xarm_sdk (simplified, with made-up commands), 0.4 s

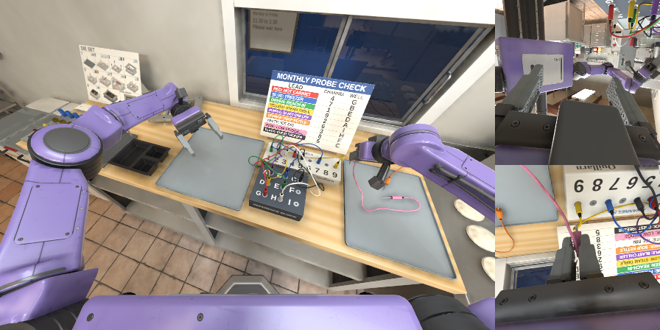R 500 -366 168, 58 -5 -82, 14 99 4, 12. L 510 130 221, -72 -61 -33, 60 -79 14, 94. Base. Head 0 52. Camera 125 0 594, 62 0 -78, 0 -100 0
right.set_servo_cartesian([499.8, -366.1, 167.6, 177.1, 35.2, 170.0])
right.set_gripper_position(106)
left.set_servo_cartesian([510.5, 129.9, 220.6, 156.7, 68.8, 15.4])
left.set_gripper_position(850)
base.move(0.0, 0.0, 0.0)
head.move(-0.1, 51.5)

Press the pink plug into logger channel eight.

right.set_servo_cartesian([540.0, -330.1, 103.4, 180.0, 44.4, 177.5])
right.set_gripper_position(0)
left.set_servo_cartesian([511.0, 129.7, 220.4, 156.7, 68.8, 15.4])
head.move(-0.1, 51.4)
